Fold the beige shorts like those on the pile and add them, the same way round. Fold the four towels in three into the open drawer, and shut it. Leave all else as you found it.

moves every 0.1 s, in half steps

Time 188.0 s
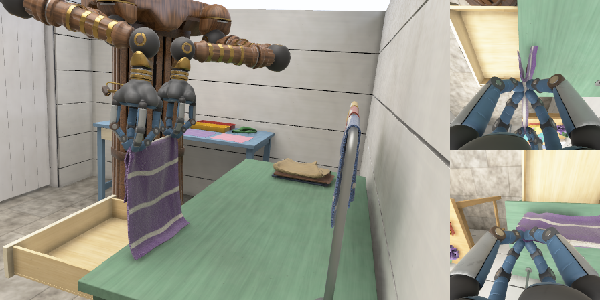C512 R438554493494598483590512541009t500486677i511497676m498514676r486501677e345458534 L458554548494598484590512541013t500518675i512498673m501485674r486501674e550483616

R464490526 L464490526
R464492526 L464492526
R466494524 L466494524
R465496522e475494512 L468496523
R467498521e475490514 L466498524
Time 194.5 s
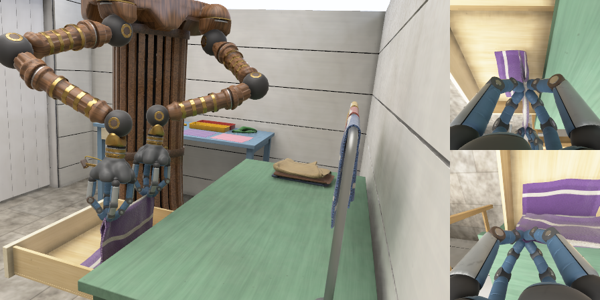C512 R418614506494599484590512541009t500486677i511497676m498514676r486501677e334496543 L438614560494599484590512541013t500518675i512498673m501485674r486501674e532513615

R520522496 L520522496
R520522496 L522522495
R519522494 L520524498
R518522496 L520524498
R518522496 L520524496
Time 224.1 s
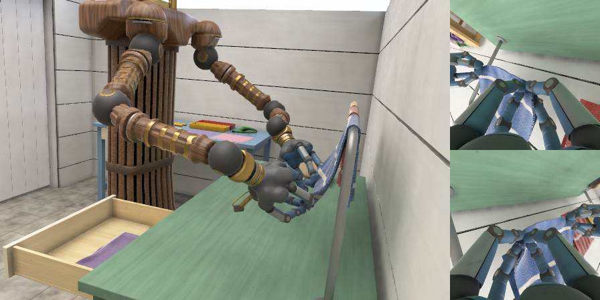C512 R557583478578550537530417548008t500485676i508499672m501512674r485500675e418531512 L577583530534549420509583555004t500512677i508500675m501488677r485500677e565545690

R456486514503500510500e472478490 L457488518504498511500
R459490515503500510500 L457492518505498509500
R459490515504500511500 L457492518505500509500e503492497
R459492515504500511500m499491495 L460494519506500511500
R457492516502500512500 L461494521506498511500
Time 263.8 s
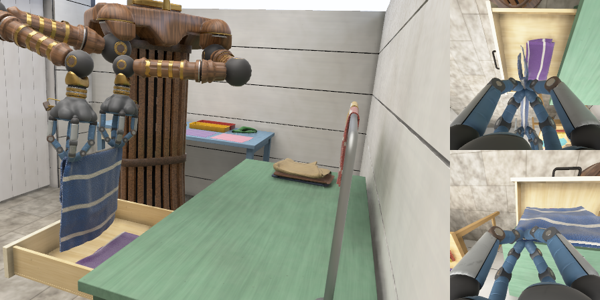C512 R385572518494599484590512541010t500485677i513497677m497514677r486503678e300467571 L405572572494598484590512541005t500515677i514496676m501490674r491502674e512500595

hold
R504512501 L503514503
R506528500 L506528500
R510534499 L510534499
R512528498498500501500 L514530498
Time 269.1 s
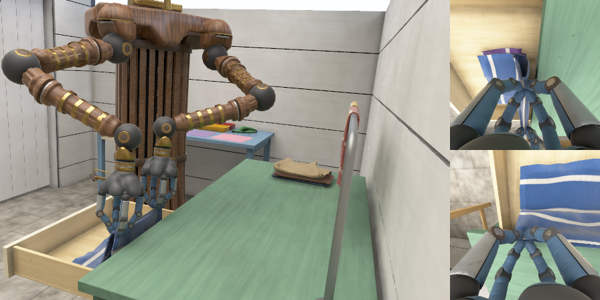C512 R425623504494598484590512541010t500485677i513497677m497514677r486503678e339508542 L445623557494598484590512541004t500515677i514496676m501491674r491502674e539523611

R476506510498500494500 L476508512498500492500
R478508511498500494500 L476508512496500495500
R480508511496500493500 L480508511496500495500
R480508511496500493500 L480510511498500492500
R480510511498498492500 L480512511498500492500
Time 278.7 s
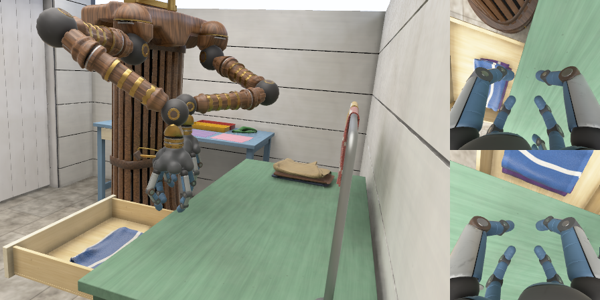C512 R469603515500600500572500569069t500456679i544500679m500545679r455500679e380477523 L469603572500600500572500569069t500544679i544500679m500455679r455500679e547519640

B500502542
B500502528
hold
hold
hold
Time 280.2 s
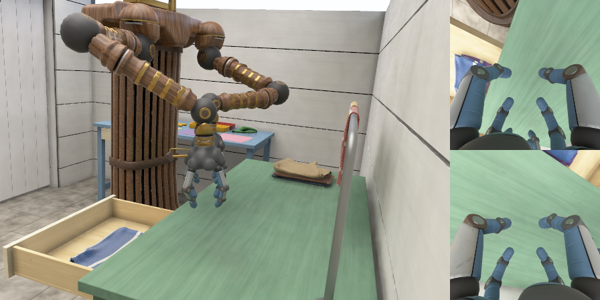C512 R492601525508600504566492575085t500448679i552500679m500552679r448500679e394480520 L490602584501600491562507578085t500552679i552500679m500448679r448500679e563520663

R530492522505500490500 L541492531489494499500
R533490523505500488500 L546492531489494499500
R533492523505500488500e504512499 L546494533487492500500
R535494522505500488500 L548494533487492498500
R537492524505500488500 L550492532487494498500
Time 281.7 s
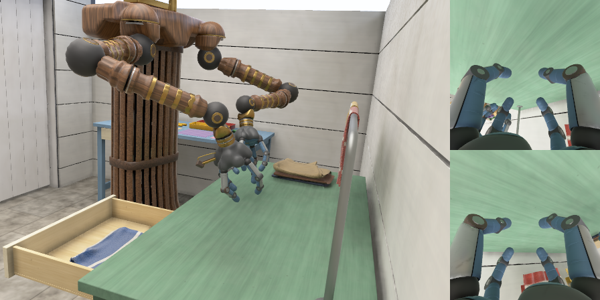C512 R525597541542589519557458571085t500448679i552500679m500552679r448500679e397498520 L534597606510588454545538581085t500552679i552500679m500448679r448500679e586522724

R543494518505500484500 L557496528485492499500e498510585
R544496519506500486500 L559496525483490499500e492510580
R543496518508500485500 L559498525483490499500
R545496517507500483500 L560496525482492497500
R543496516505500484500 L560496523482492497500
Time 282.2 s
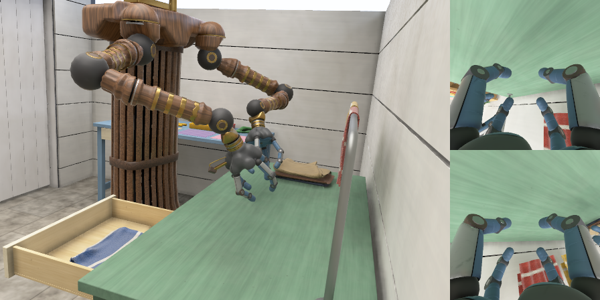C512 R538596546554580525550446568085t500448679i552500679m500552679r448500679e400508521 L551596612515580441539550578085t500552679i552500679m500448679r448500679e583525747

R543496516506502486500e519536507 L557498521485490499500
R544496513506502486500e519534507 L557498520485490499500
R544498511506500486500e520538508 L558498517483492499500
R544498511506500486500e518544511 L558500517483492499500
R542498512506500486500e519544513 L556500518484490497500
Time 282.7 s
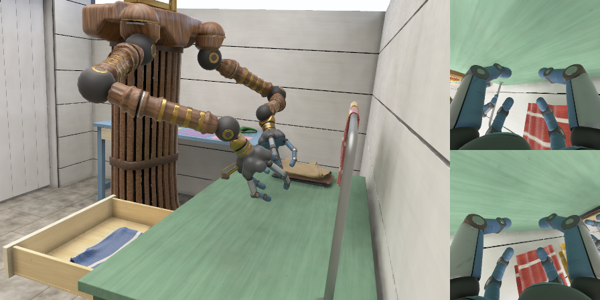C512 R550595549564571529542436564085t500448679i552500679m500552679r448500679e404518524 L567595616521570432533561572085t500552679i552500679m500448679r448500679e577530765

R541498510506500486500e519546515 L553498514484490497500
R538498509506502486500e519544515 L552498513485492499500
R538500507506502486500e519542515 L552500511485492499500
R538500507506500486500 L549500509485492499500
R538500507506500486500 L547500508485492499500
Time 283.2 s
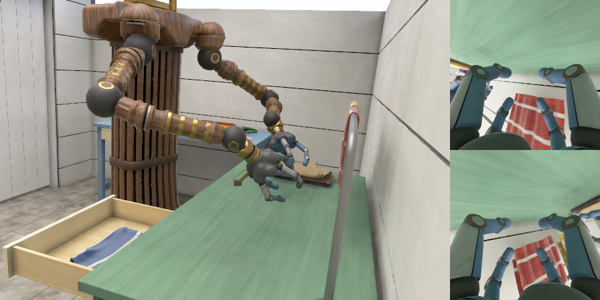C512 R562595551573560533533427560085t500448679i552500679m500552679r448500679e409529527 L582595619528560425529570566085t500552679i552500679m500448679r448500679e569536775

R535500505504502486500 L547500508485492499500
R535498504505502488500 L546500506487492498500
R533500504505500488500 L544500507487494498500
R533502504505500488500 L541500504487494498500
R530502503505502488500 L539500502487494498500
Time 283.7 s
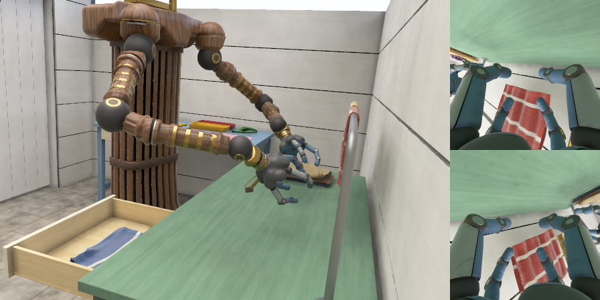C512 R572595552579550535525421557085t500448679i552500679m500552679r448500679e414541533 L595595620533549420526577558085t500552679i552500679m500448679r448500679e562544779

R528500502505502490500e523532520 L537502503489494499500
R526498502503500491500 L535500504489494499500
R526498502503500491500 L532500502489494499500
R523500501503502491500 L530500501491494499500
R521500501504502492500 L525500500491494499500
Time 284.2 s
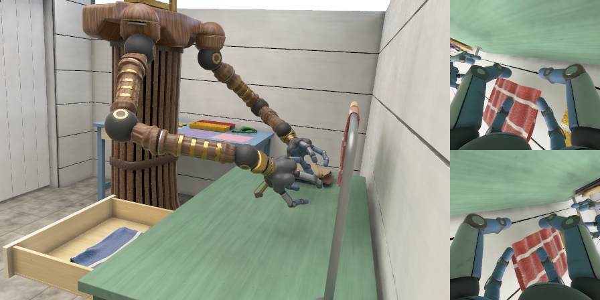C512 R580595552583542537518417553085t500448679i552500679m500552679r448500679e419550539 L605596620538541417523582552085t500552679i552500679m500448679r448500679e557550780

R517500501502500493500 L523500501493496498500
R509500501501500496500 L513500502496498499500
hold
hold
hold
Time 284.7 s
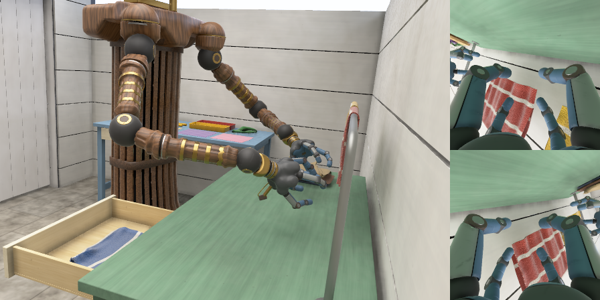C512 R583595552585538537515416552085t500448679i552500679m500552679r448500679e421553542 L608596620539538416522584549085t500552679i552500679m500448679r448500679e555553779

R498498501
hold
R497498499 L497496499
R496498499 L497496497
L497498499
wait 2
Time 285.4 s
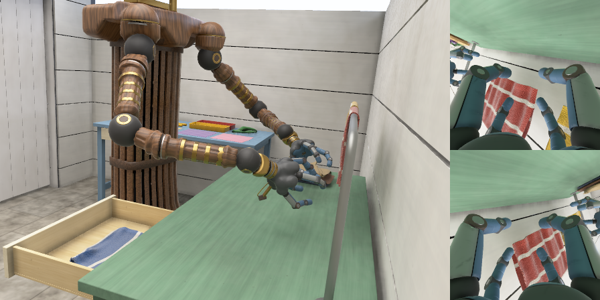C512 R583595552585538537515416552085t500448679i552500679m500552679r448500679e421553542 L608596620539538417522584549085t500552679i552500679m500448679r448500679e555553779

R508498498 L508500498
R515496495 L515500493
R520498496 L518500492
R520496496e527492500 L517500493
R518496496e527492500 L516500491
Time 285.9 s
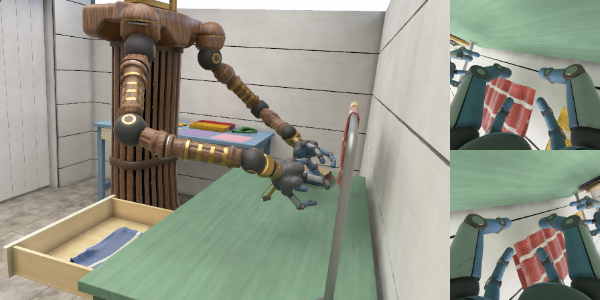C512 R586595551584539537515416552085t500448679i552500679m500552679r448500679e425552542 L612596618539538417522584549085t500552679i552500679m500448679r448500679e557552777

R515496495e526496502 L514498491
R516498499e527500504 L514498491
R516496499e527498504 L513500489
R516496499e527498504 L513500487
R516498499e527498504 L513500489
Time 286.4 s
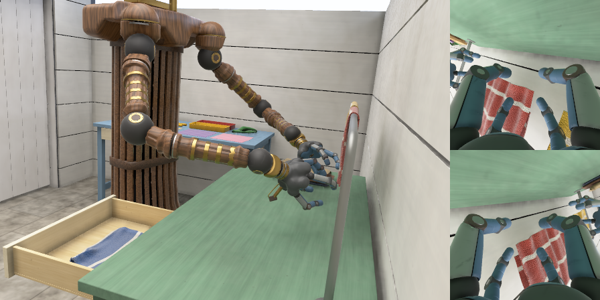C512 R592595550584539537515416552085t500448679i552500679m500552679r448500679e431551542 L616596615539538416522584549085t500552679i552500679m500448679r448500679e560550773

R515498500e525498505 L511498488
R515496500e525498505 L509498489
R515498501e525498505 L510498491
R515498501 L509498489
R516498503 L508498487
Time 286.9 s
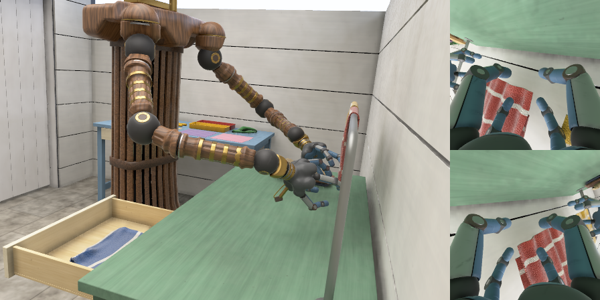C512 R597595549584538537515416552085t500448679i552500679m500552679r448500679e436550543 L620597611539538416522584549085t500552679i552500679m500448679r448500679e563549769

R514498506 L508498487
R513498508 L508498485
R514498510 L505498482
R516498512 L505498482
R514498510 L505498482
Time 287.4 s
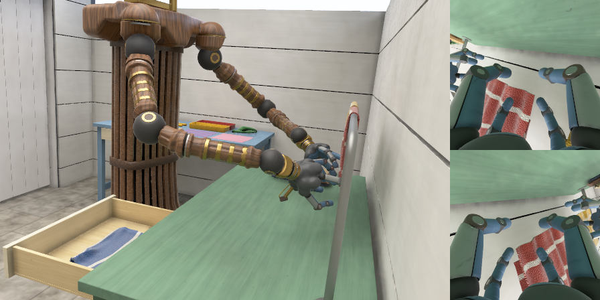C512 R601595551584538537515416552085t500448679i552500679m500552679r448500679e440550544 L622597607539539416522584549085t500552679i552500679m500448679r448500679e565549764

R507498508
hold
hold
hold
hold
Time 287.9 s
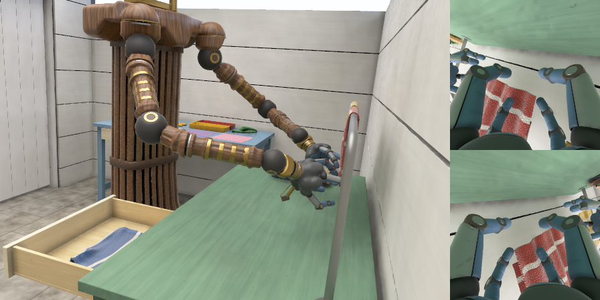C512 R603595552585538537515416552085t500448679i552500679m500552679r448500679e441550544 L623597606539538417522584549085t500552679i552500679m500448679r448500679e566549763

hold
R501494502t500501500i498500500m500498500r501500500 L499496496t500498499i497500499m500503499r503500499
R502492506t500504499i494500498m500493498r506500498 L498492494t500494498i491500498m500508498r508500498
R502490506t500502500i498500500m500497500r502500500 L498490494t500495500i495500500m500505500r505500500
R502490506t500504500i495500500m500495500r504500500 L497490497t500497499i496500499m500504499r503500499
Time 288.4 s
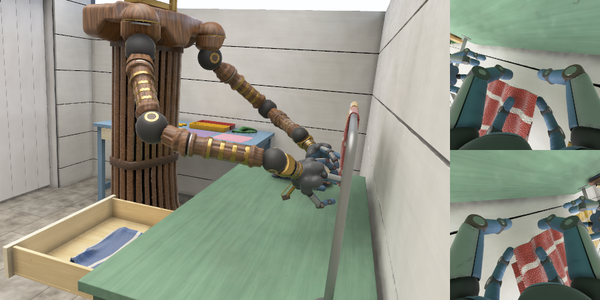C512 R603594553585539537515416552078t500450678i549500678m500548678r451500678e442550544 L623596604539538416522584549075t500548678i546500678m500453678r453500678e566549762

R502490506t500503501m500497501r503500501 L497492497t500501501i500500501m500500501r499500501
R500492506t500504500i496500500m500495500 L499492496t500496501i496500501m500504501r504500501
R501492502t500505500i496500500m500495500r504500500 L499492496t500497501i497500501m500503501r503500501
R500492500t500505500i496500500m500495500r505500500 L499494498t500496500i495500500m500505500r504500500
R500494500t500505500i496500500m500495500 L500494500t500494500i495500500m500506500r505500500
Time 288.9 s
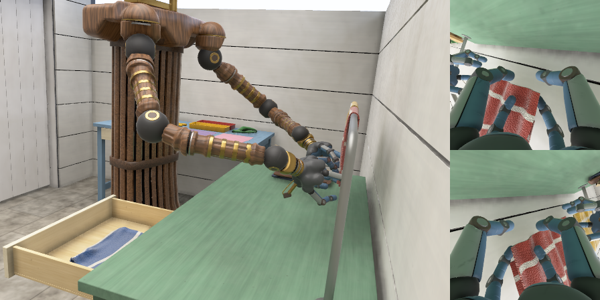C512 R604592554585539537515416552067t500456679i544500679m500543679r456500679e442549543 L623594603539539417522584549068t500544679i543500679m500456679r456500679e567548761

R500494500t500505500i496500500m500495500r504500500e510494499 L501494502i494500500r505500500
Rt500505500i496500500m500495500r505500500e510492499 L500494500t500495500i495500500m500505500r505500500
R498494501t500505500i496500500m500495500 L500494500t500495500i494500500m500506500r505500500
R498494501t500505500i496500500m500495500r505500500 L500494500t500495500i495500500r505500500
R500494500t500505500i496500500m500495500r505500500 L500494500t500495500i494500500m500505500r505500500
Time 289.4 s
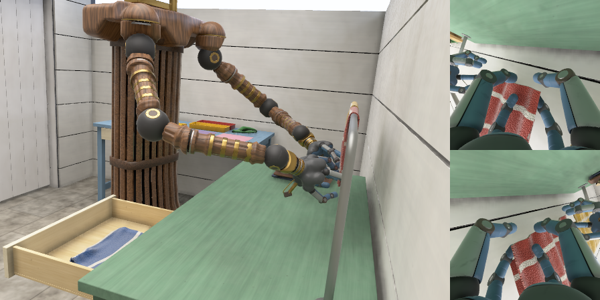C512 R605591553585539537515416552052t500464679i538500679m500536679r462500679e443547543 L624593603539538417522584549052t500536679i535500679m500464679r463500679e568547761

R500494500t500505500i496500500m500495500r505500500 L500494500t500495500m500505500r505500500
R500494500t500505500i496500500m500495500r505500500 L500494500t500495500i494500500m500506500r505500500
R500492500t500505500i496500500m500495500r505500500 Lt500495500r505500500
Rt500505500i493500500m500495500r505500500 L498494501t500495500i494500500m500506500r505500500
R501494502t500504500i496500500m500495500r505500500 L500494500t500496500r505500500
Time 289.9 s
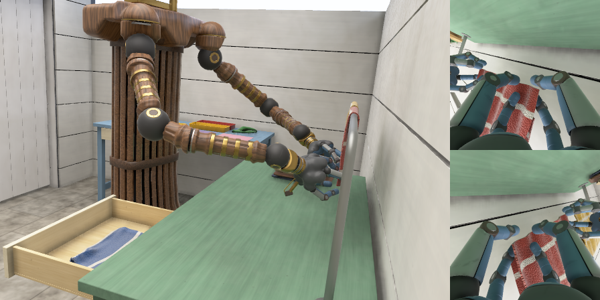C512 R605590553585538537515416552038t500471679i533500679m500529679r469500679e443546542 L624592603539538417522584549038t500529679i528500679m500471679r470500679e568547761

R501494502t500505500i495500500m500494500r505500500 L500494500t500498499i496500498m500504498r504500498
R500494500t500504500i495500500r505500500 L500494500t500494497i490500496m500509496r509500496
R498494501t500505500m500494500r505500500 L500494500t500495500i495500500m500505500r505500500
R498494501t500504500i495500500r505500500 L500494500t500497501m500502501r502500501
R500494500t500505500i495500500m500495500r505500500 L500494500t500498502i499500502m500501502r501500502
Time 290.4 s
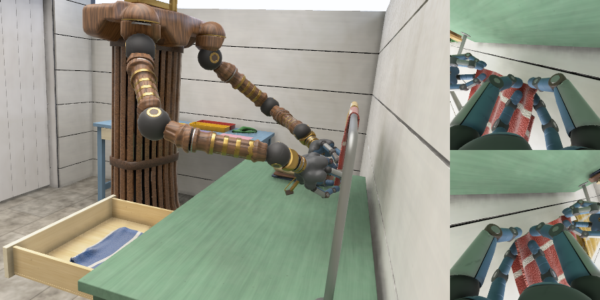C512 R606589553585538537515416552024t500478679i526500679m500522679r476500679e444546542 L625591603539538417522584549024t500522678i521500678m500478678r477500678e569546761

R500494500t500504500i495500500r505500500 L500494500t500496501i497500501m500504501r503500501
R500494500t500505500i495500500m500494500r506500500 L500494500t500495500i495500500r504500500
R500494500t500504500i495500500r506500500 Lt500494500i495500500m500505500r505500500
R498494501i495500500 L497494499m500504500r505500500
Ri498500499m500497498r502500499 Lr505500500
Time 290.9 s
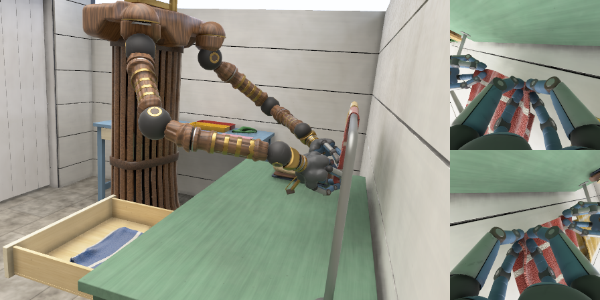C512 R606589553585539537515416552011t500484679i519500679m500516680r483500679e444545542 L625590603539538417522584549013t500516679i516500679m500483679r481500679e570545761

R498496501t500506497i492500496m500491495r508500496 Lt500495497i492500496m500508496r507500496
Rt500509495i488500493m500485492r514500492 Lt500491495i486500493m500514493r512500493
Rt500512493i484500491m499482490r518500490 Lt500487493i481500490m500519489r517500490
Rm499483490
Li489499493
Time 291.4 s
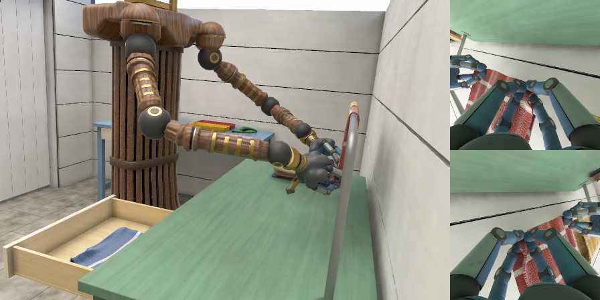C512 R607588553585538537515416552005t500486678i509499674m502511677r486500678e444545542 L625590603539538417522584549006t500513678i507501676m501487678r484499678e570545761

hold
hold
hold
hold
hold
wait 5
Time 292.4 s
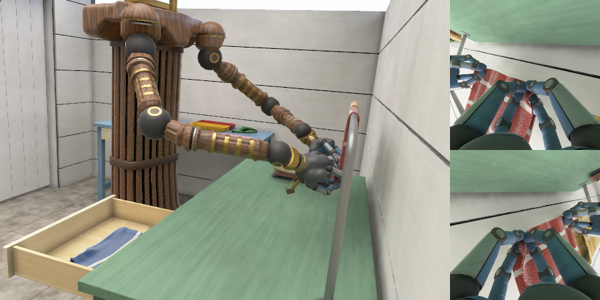C512 R607588553585538537515416552005t500486678i508499674m501511677r486500678e444545542 L625590603539538417522584549006t500513678i507500675m501487678r484499678e570545761

R479492507501500504500 L482492510501498504500
R461486510502500508500 L466484517504498507500e509480514
R455480510503502510500 L458480520505500509500
R456482512504500511500e476462470 L458480520505500509500
R456486514504500511500e478460471 L460482519505498509500
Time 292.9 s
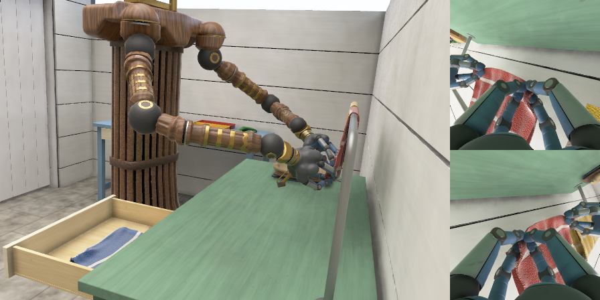C512 R598586555582543537522416550005t500486678i508499674m502511677r486500678e437539536 L617587607538543418517584552006t500513678i507500675m501487678r484499678e570541766

R458486512501500510500 L459484517504498511500
R458486514501500510500 L459486517504500511500
R456486512504500511500 L459486517505500509500
R456488514504500511500 L460486519505500509500
R456488514504500511500e481462481 L457488518506500511500
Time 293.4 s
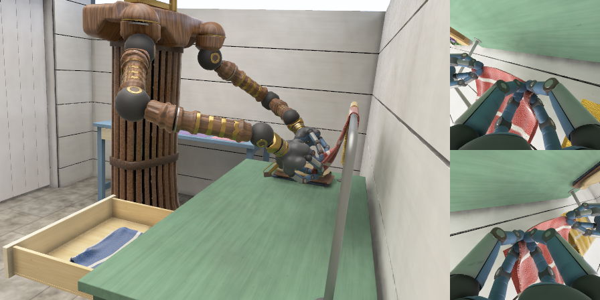C512 R586583558578550537530418548005t500486678i508499674m502511677r486500678e428529529 L606583611535550421508583556006t500513678i507501675m501488678r484499678e570537771

R456490514503500510500e482464483 L457490518506500511500
R456492514503500510500 L457490518505500509500
R457494516504500511500 L459492517505500509500
R459492515502500512500 L459494517506498511500e508482504
R457494516502500514500 L457496518506498513500
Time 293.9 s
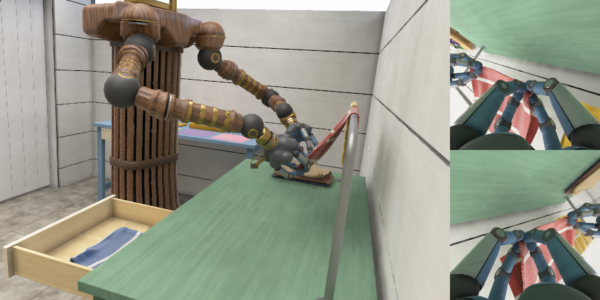C512 R575581562573557538539420545005t500486678i508499674m502511677r486500678e422518524 L595581616530557423500580559006t500513678i507501675m502488678r484499678e571534774

R456494514504500513500 L457496518506500513500
R457496516504500513500e489470491 L457494516506500511500
R456496519502500514500e491466490 L457494516506500511500
R456494514502500512500e489466491 L455496517506500513500i489499493
R454496515502500512500 L456496519506500513500
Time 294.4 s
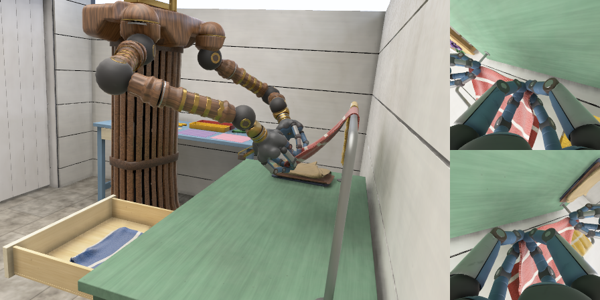C512 R563581566566564539549424542005t500486678i508498674m502511677r486500678e417508521 L583581621524564427491577564006t500513678i507501675m502488678r484499678e571531777

R457496516504500513500 L457496518508498512500
R457496518504500513500 L457496518508498512500
R457496516502500514500 L457498516506500511500
R457496516502500514500e494470496 L457498516506500511500
R457496516504500513500e492472496 L457498518506500513500
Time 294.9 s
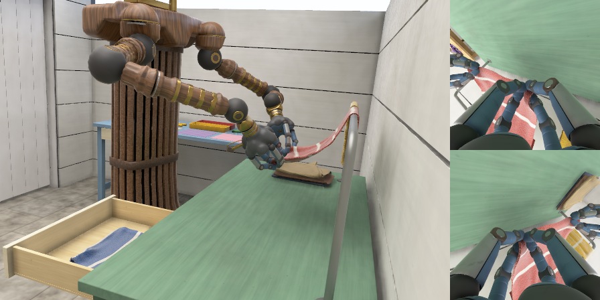C512 R551580570558571540558429540005t500486678i508498674m502511677r486500678e412500519 L572580625518570431482571568006t500513678i507501675m502488678r484499678e571529778

R457496516504500513500e491476497 L457496518506500513500
R457498516502500512500e491484499 L459498517506498511500
R459500515501500510500e487484498 L459500515505498509500
R459502515501500510500 L459502517507500508500e505494496
R459504515501500508500 L457504518506500506500e505496496
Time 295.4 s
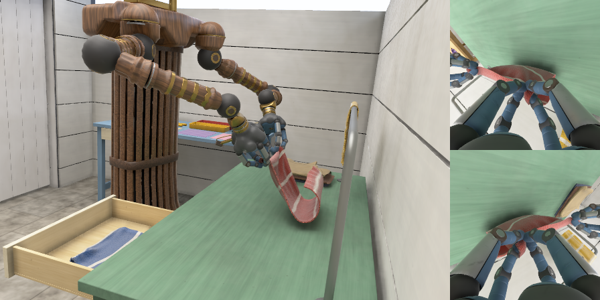C512 R540581574551575542566435538005t500486678i508498674m502511677r486500678e408494519 L560581630511575435475565571006t500513678i507501675m502488678r485499678e571529778

R459506515501500508500 L459508517504500507500
R458512514501500508500 L459510515504500507500
R459514515500500506500 L461514517504500505500t500488493
R461516515500502506500 L459518517504500505500
R461518515501502508500e494492500 L461518517506498506500
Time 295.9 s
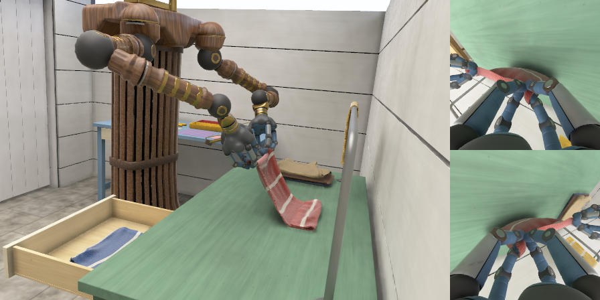C512 R529584578546578542570439537005t500486678i508498674m502511677r486500678e403491519 L549584634507578438471561573006t500513678i507501675m502488678r485499678e569532779

R461520515501500508500e494494500 L461520517506498506500r516501491
R460520513501500508500e496496501 L461522515504500505500
R460522513501500508500 L459522515504500505500
R461524515500500506500 L461522517506500506500
R463524514500500506500 L463522516506500506500
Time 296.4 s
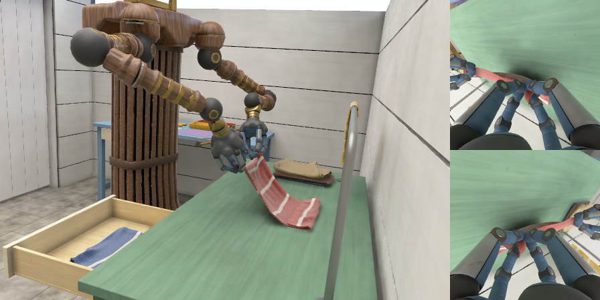C512 R518591582541581542574444536005t500486678i508498674m502511677r486500678e400490519 L539591638503581442467556576006t500513678i507501675m502488678r485499678e567537779

R477514507 L478514511
hold
hold
L501498502
R498498501
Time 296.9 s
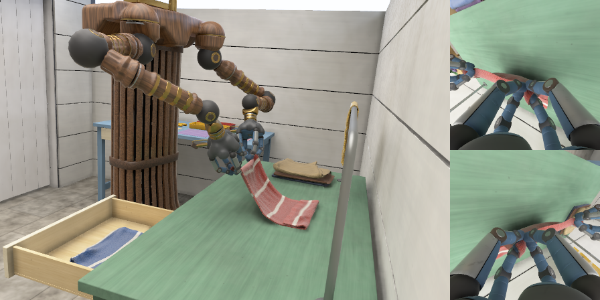C512 R515593583539582542576445536005t500486678i508498674m502511677r486500678e399491519 L536593639502582443466554577006t500513678i507501675m502488678r485499678e566538779

R492510502499500503500 L493508504
R485526507499500504500e510506499 L486524509503500501500
R480534509499500504500e506514500 L480534511503498503500
R477534507499502504500e503516501 L478536511503498503500
R475534508499502504500e501518502 L478536511503500503500
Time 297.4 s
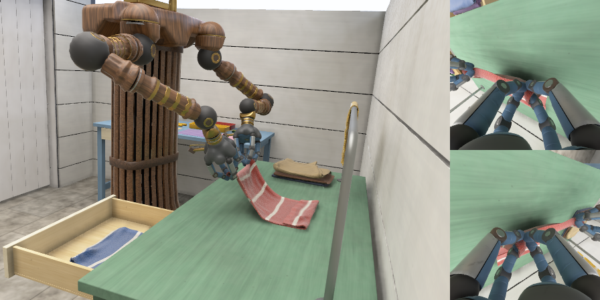C512 R511600585537583542578448535005t500486678i508498674m502511677r486500678e400493519 L532600640501583444465552577006t500513678i507501675m502488678r485499678e563542779

R475534508499500504500e503516501 L476534512503500503500
R474534510499500504500e503516501 L476532510503500503500
R474532510499500504500e503514501 L474532510503500503500
R473532509499500504500 L475530512503500503500
R473530509499500504500 L475530512503498503500
